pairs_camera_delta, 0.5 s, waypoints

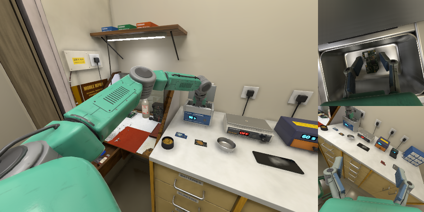R 496 146 -43, 11 -2 99, 99 -11 -11, 116. L 265 27 759, 17 66 73, 92 17 -36, 45. Base. Head 49 24. Camera 539, 0 -91 -42

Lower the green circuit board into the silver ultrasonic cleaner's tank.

R: position x=+0 y=-1 z=+1 | L: position x=-5 y=-68 z=-42 rotation rx=-0.3 ry=+0.0 rz=+0.1 grip=+30 | base forward=+0 left=+0 turn_left=+0.0
